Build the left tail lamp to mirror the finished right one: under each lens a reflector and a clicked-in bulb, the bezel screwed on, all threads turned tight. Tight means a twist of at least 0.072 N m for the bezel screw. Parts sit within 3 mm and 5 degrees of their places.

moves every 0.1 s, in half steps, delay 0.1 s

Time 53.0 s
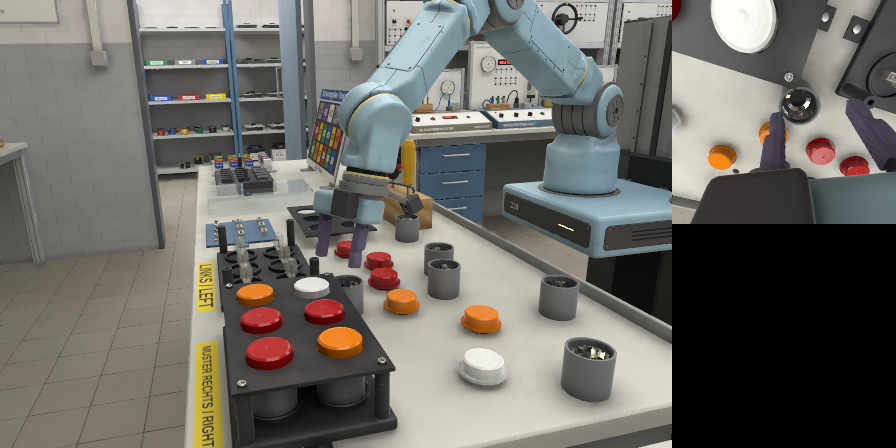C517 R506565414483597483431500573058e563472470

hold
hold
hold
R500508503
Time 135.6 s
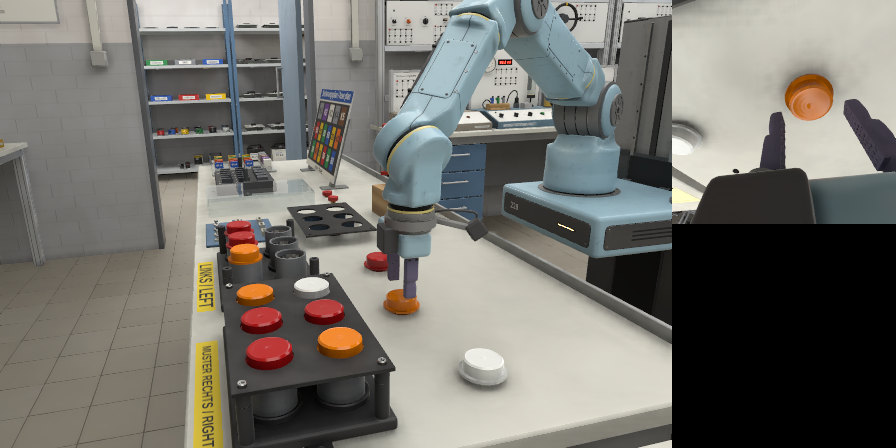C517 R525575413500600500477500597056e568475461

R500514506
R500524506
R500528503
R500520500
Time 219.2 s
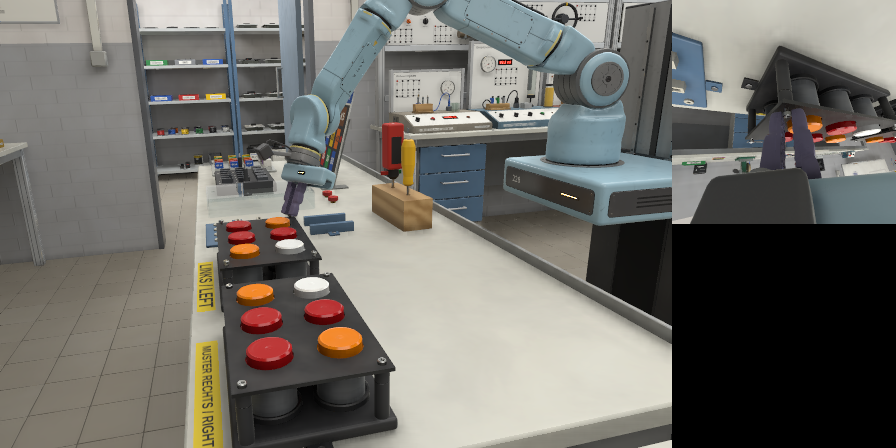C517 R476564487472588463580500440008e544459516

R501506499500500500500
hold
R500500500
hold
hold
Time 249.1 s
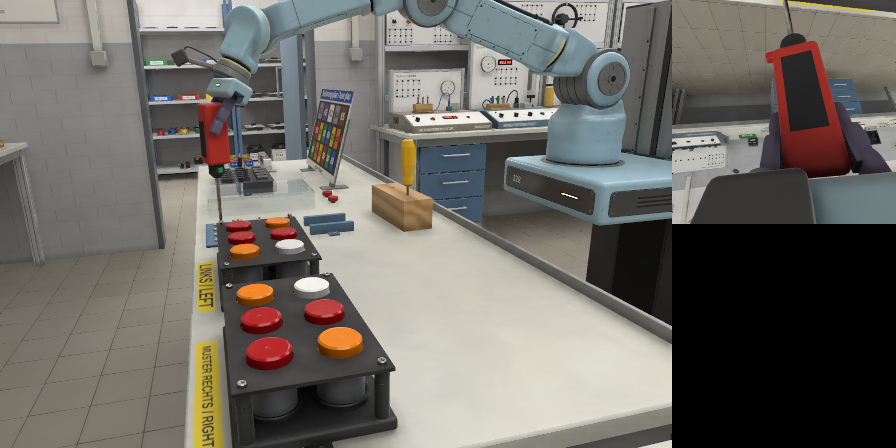C517 R441523483456585471554500416042e543466504

hold
hold
R499522499
hold
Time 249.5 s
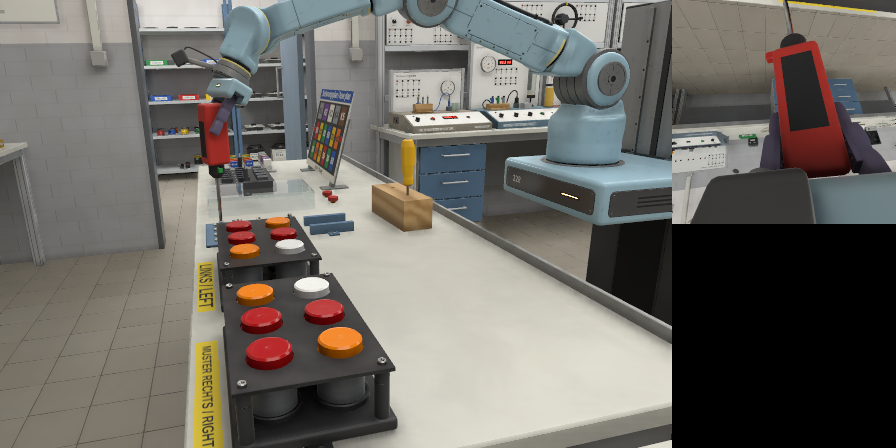C517 R440523483456585471554500416042e543466504

R499522499
hold
hold
R499522499
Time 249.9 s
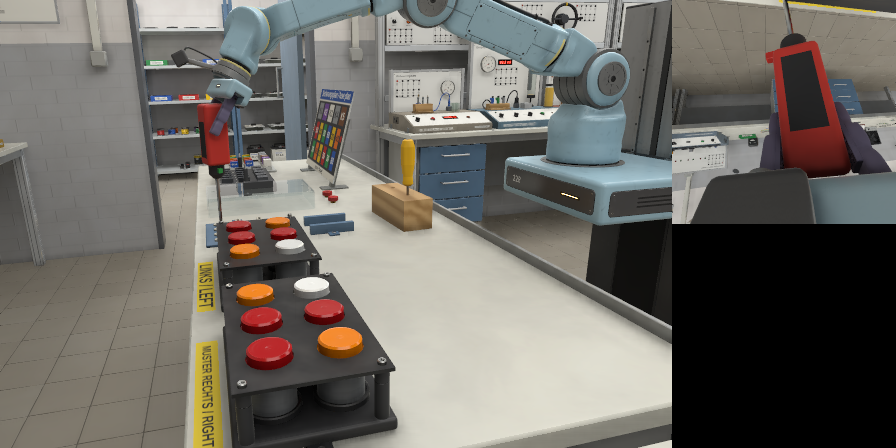C517 R440523483456585471554500416042e543466504

hold
hold
R499522499
hold
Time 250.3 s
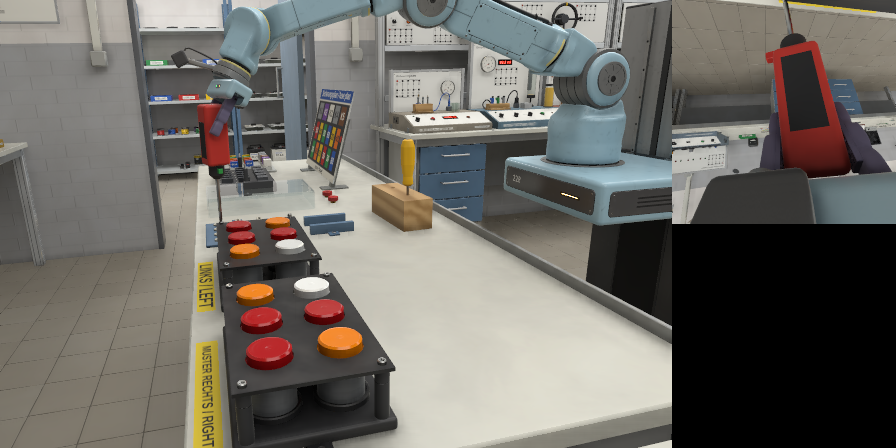C517 R440523483456585471554500416042e543466504

hold
R499522499
hold
hold
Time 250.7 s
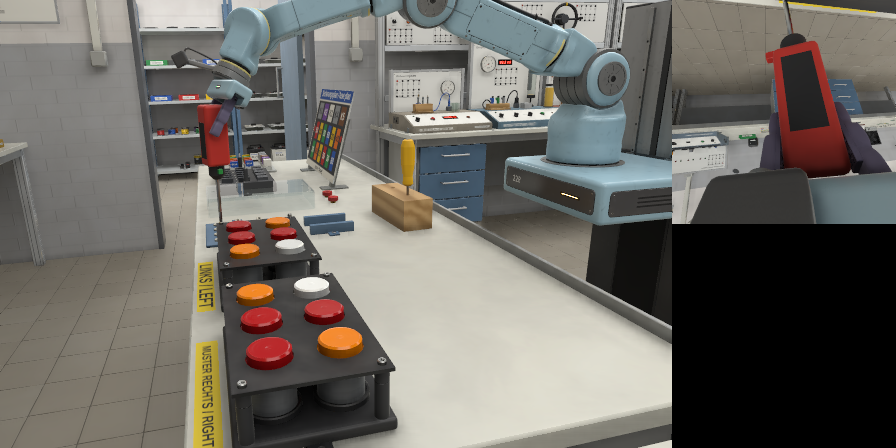C517 R440523483456585471554500416042e543466504

R499522499
hold
hold
R500522500
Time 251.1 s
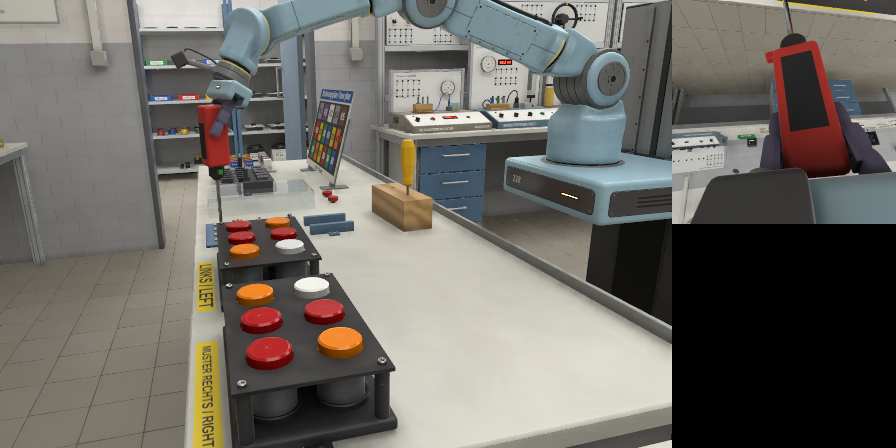C517 R440524483456585471556500417042e543467504

hold
hold
hold
hold
hold
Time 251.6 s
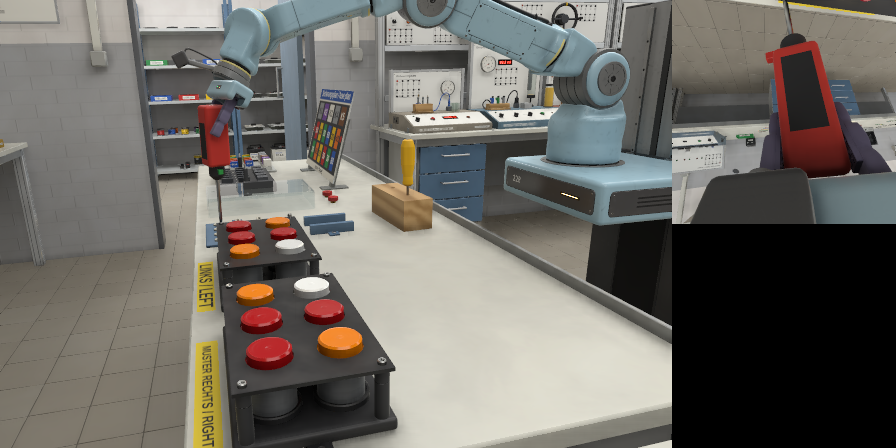C517 R441524483456585471556500417042e543466504

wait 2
R497512497501496499500
R497500497501490499500
R497488497501490499500
R503474500
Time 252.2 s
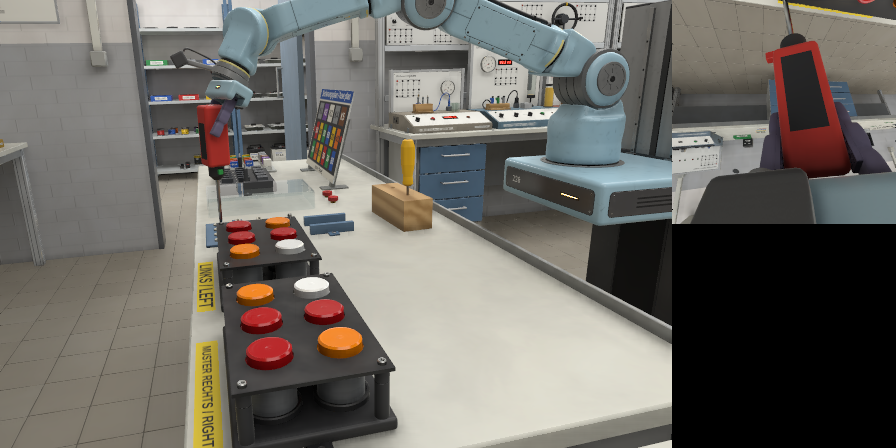C517 R440524482457585470559500419042e542467505

R520458506500500500500
R538454510499502499500
R555470516499504499500
R565496517500506500500e548414509
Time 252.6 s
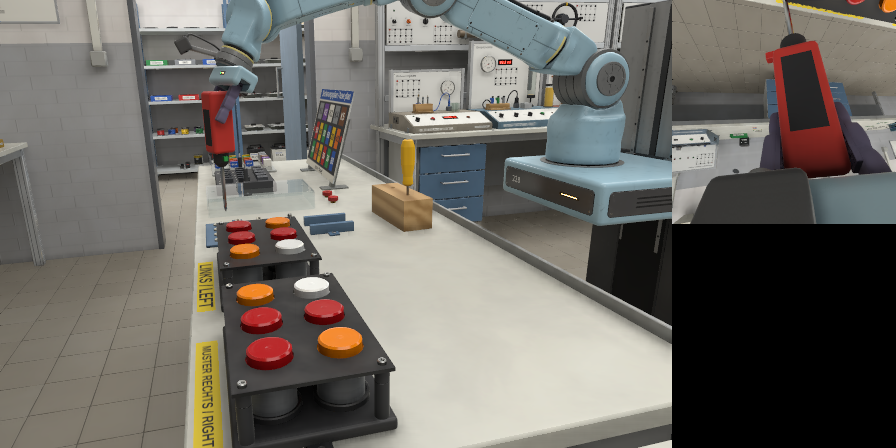C517 R444516483458585469560500420042e546460505

R573508517500506500500
R582510520500504500500
R590514523500504500500
R579514520499506499500
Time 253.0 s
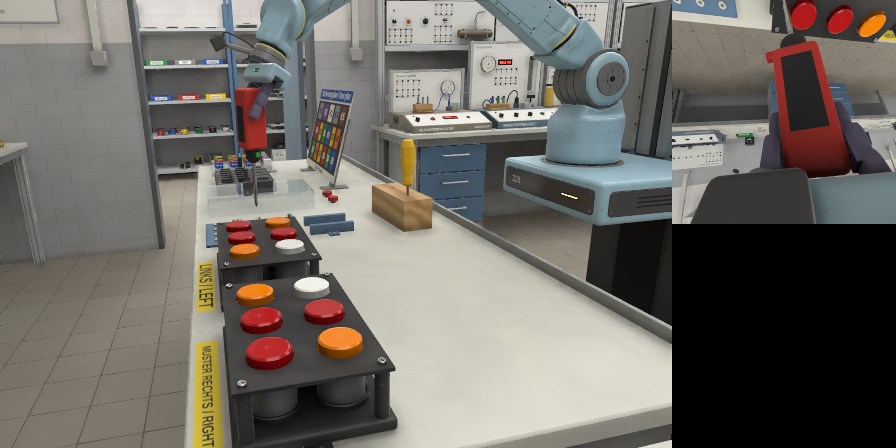C517 R460517487456585471557501418042e557442507

R557510514
R531506509500502497500
hold
hold
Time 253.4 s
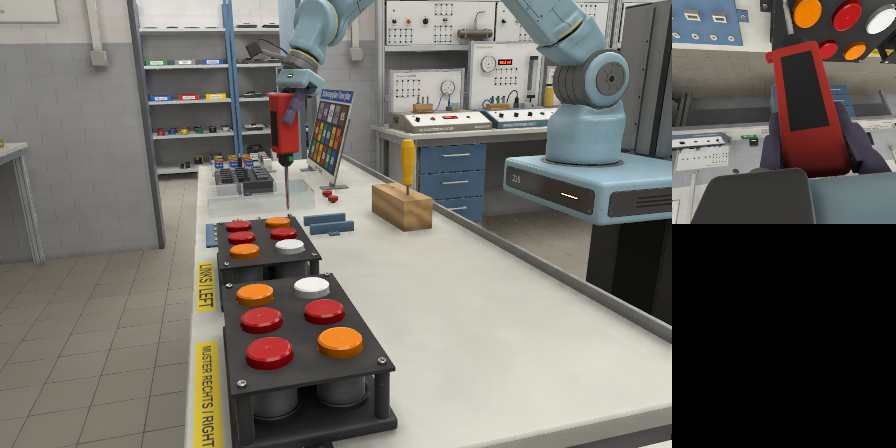C517 R473520490456585472555501416042e564433510

hold
hold
hold
R500504497
R499508496
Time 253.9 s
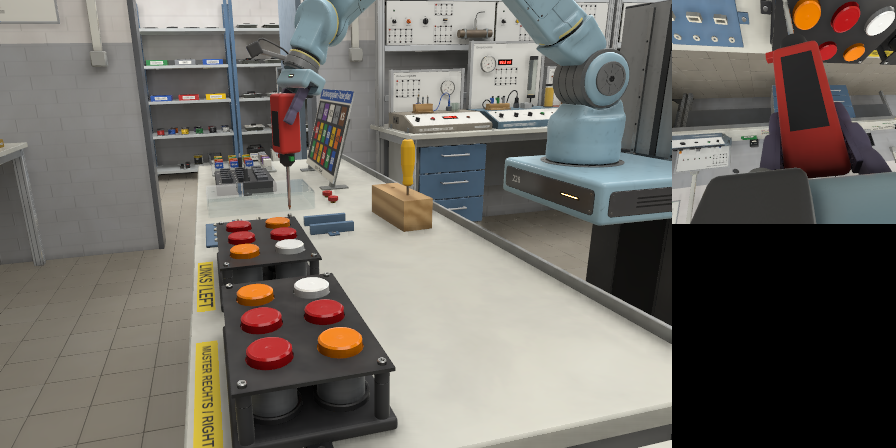C517 R473520490456585472555501416042e564433510

R500508497
R500506500
R501506501
R500506500
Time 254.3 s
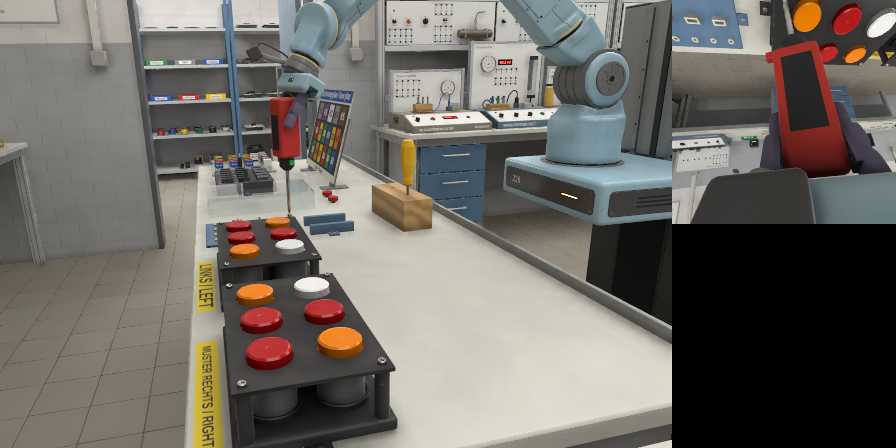C517 R472522490456585472555501416042e563434510

hold
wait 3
R500506500
R500514500
R500516500
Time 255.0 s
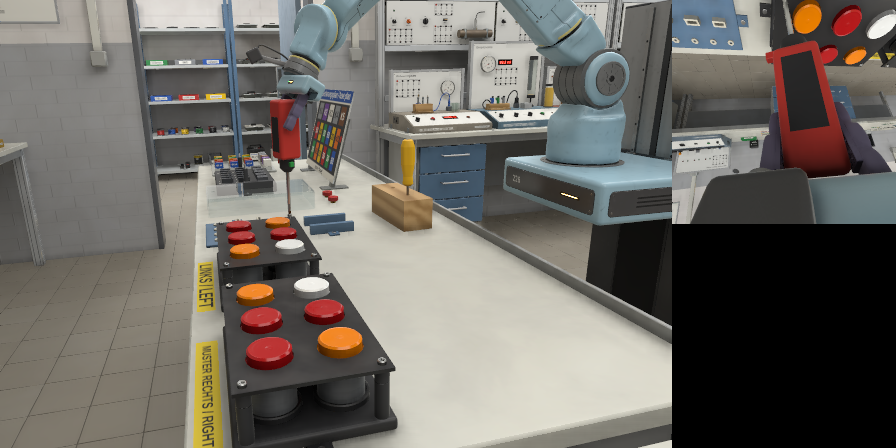C517 R472522490456586472555501416042e563434510

R500518500
hold
hold
R499518499
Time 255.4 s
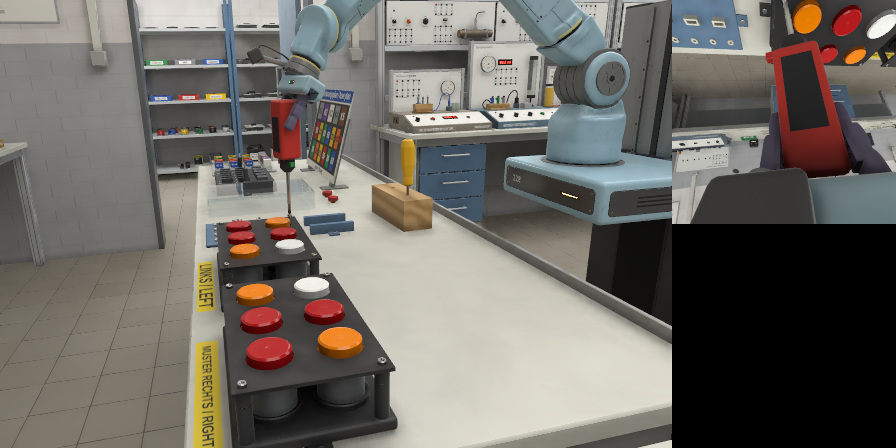C517 R473522490456585472555500416042e563434510

hold
hold
R499520499
hold
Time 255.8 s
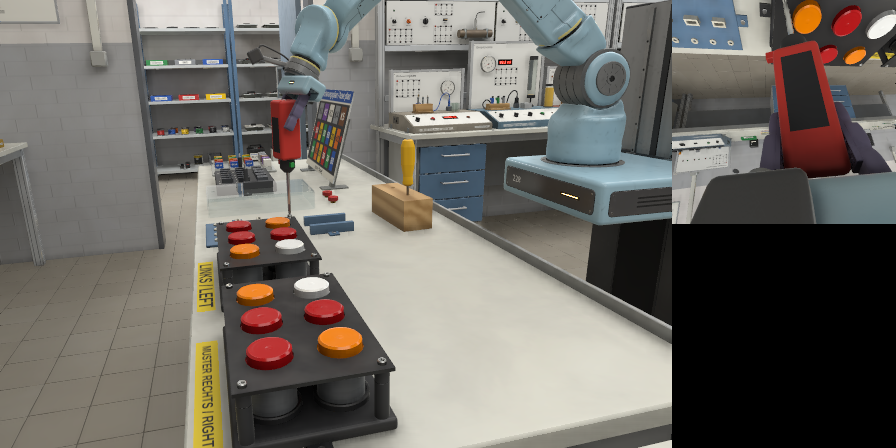C517 R473523490456585472555500416042e562435510

hold
hold
hold
hold
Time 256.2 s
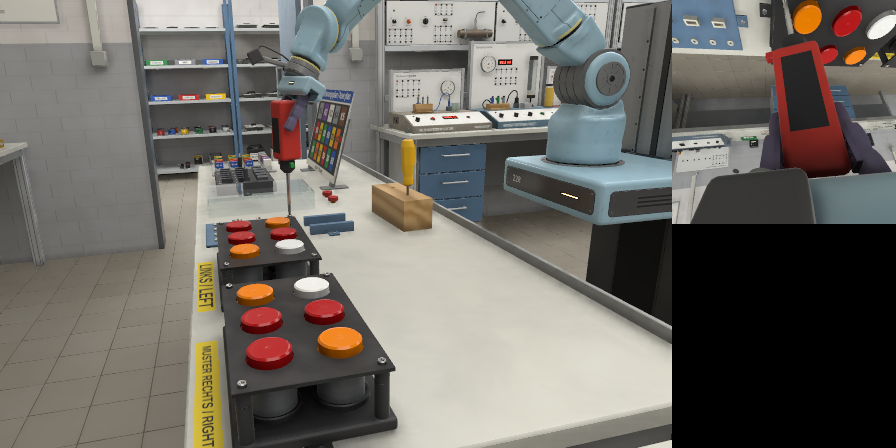C517 R473523490456585472555500416042e562435510

hold
R499520499
hold
hold
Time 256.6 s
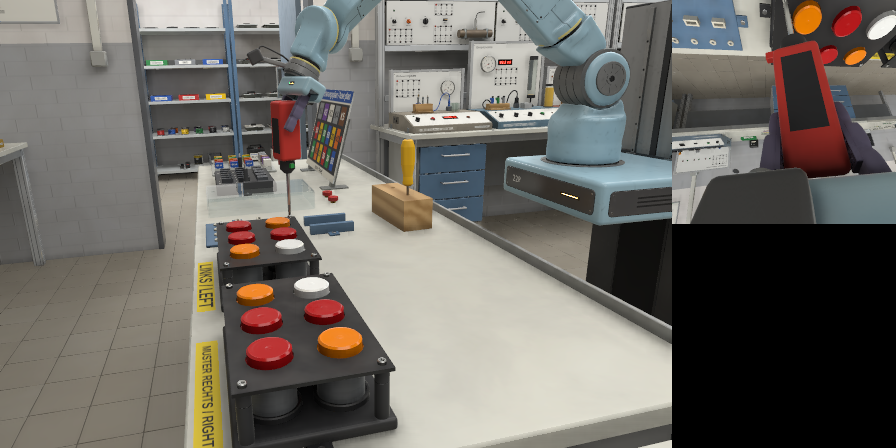C517 R473523490456585472555500416042e562435510

hold
hold
hold
R500518500
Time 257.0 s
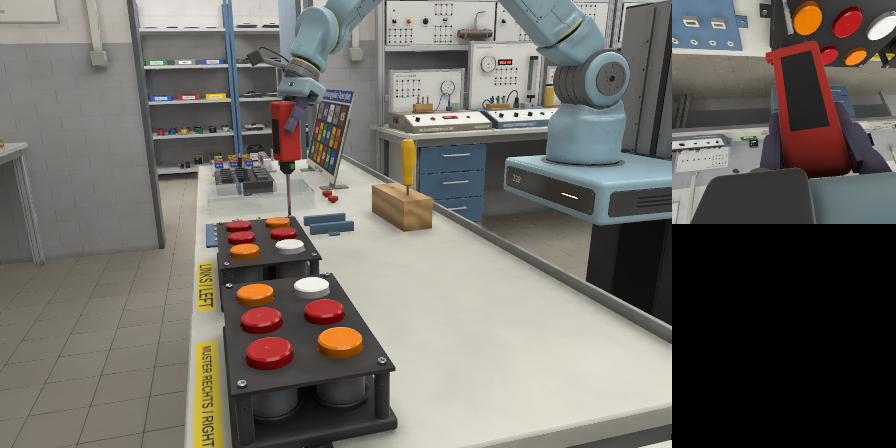C517 R473523490456585472555500416042e562435510

hold
hold
R499518499
hold
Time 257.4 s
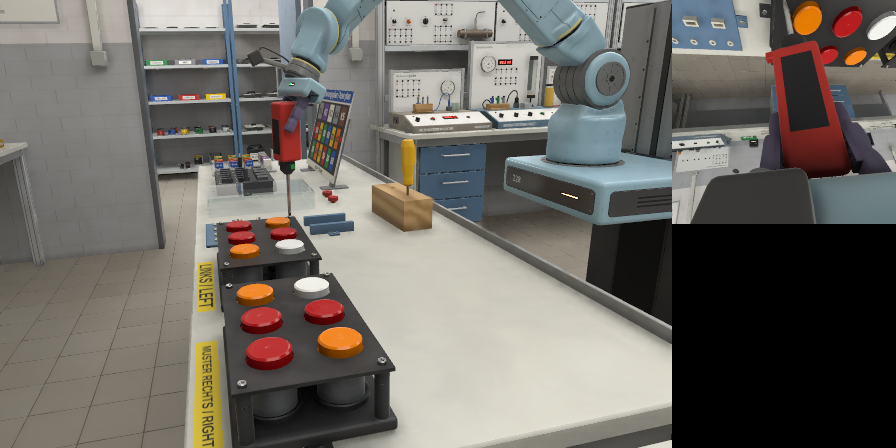C517 R473523490456585471555500416042e562435511

hold
hold
R500518500
hold
